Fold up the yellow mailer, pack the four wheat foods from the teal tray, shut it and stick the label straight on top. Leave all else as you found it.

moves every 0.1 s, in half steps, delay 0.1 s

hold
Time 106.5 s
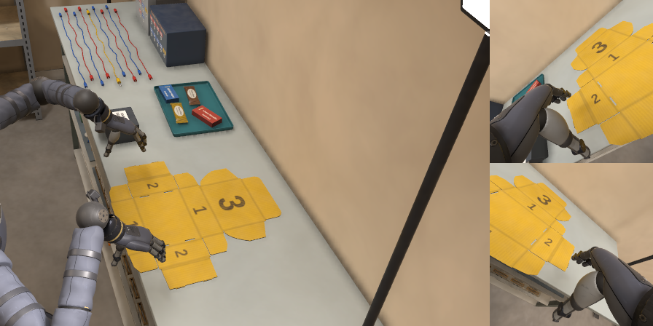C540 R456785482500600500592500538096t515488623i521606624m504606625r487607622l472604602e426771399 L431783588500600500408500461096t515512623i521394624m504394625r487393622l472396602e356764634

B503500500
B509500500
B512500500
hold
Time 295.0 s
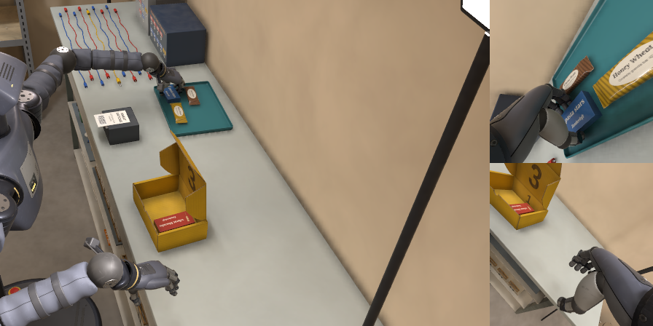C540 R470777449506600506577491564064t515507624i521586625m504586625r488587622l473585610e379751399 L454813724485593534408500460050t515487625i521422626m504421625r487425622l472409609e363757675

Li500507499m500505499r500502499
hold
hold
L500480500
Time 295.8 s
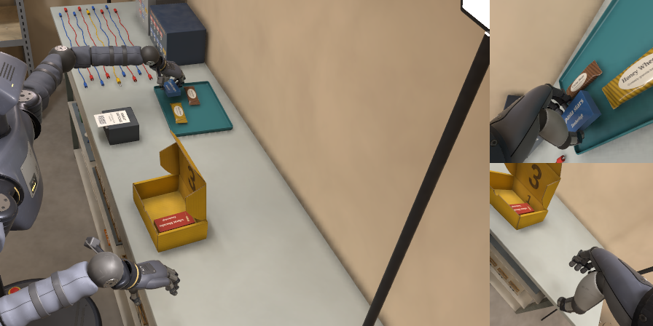C540 R470777449506600506577491564064t515507624i521586625m504586625r488587622l473585610e379751399 L454804724485593534408500460049t515486624i521422625m504422625r487426621l473414610e362756675

L490452422500522500500
L487462402500528500500
L486466394500530500500
L487474389498530501500
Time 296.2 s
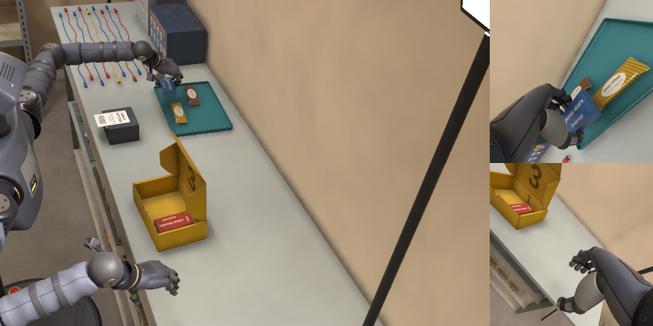C540 R470777449506600506577491564064t515507624i521586625m504586625r488587622l473585610e379751399 L451793704492592537402500478049t515486624i521422625m504422625r487426621l473414610e352754675

L487480387498530501500
L488486385498530501500
L486490385497530503500
L486494385497530503500
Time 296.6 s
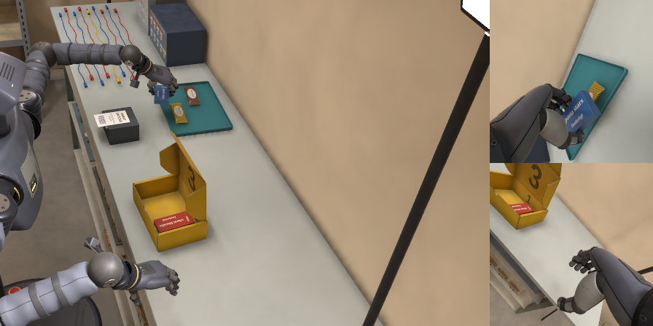C540 R470777449506600506577491564064t515507624i521586625m504586625r488587622l473585610e379751399 L449789680499593537400500500049t515486624i521422625m504422625r487426621l473414610e346754675

L488494385498530501500
L488494385498530501500
L486494385497530503500
L486494385497530503500
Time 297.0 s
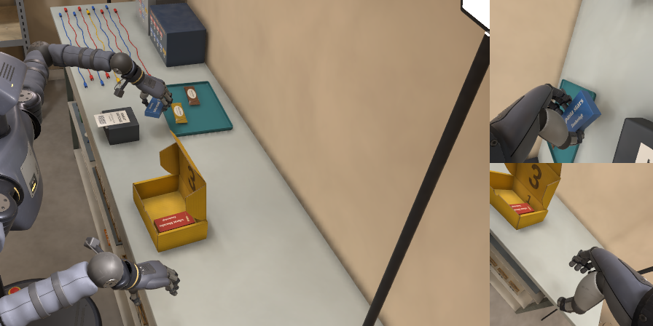C540 R470777449506600506577491564064t515507624i521586625m504586625r488587622l473585610e379751399 L446788656507593536402499522049t515486624i521422625m504422625r487426621l473414610e346753675

L487494387498528501500
L487494387498528501500
L487494387497530503500
Re500502500 L489496389497530505500e554492501
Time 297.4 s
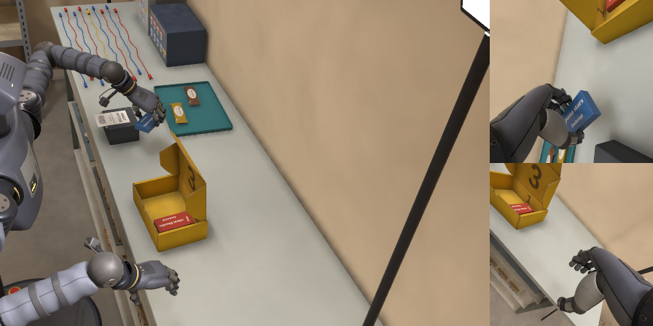C540 R470777449506600506577491564064t515507624i521586625m504586625r488587622l473585610e379751399 L443787632513594533409498542049t515486624i521422625m504422625r487426621l473413610e353754675

L489498389496530509500e566486498
L489500389497530513500t499489499i500507499m500505499r501500501
L489504387496528516500
L489504387496528516500
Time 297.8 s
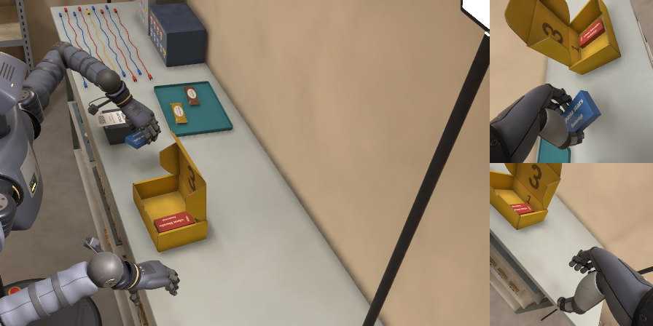C540 R470777449506600506577491564064t515507624i521586625m504586625r488587622l473585610e379751399 L440787608512595528421492561049t515486624i521422625m504422625r488426622l473413610e370751673

L491502388496530516500
L500502390496530514500e606484462
L509504393496528509500e603488454
L522504400496528495500e587492455
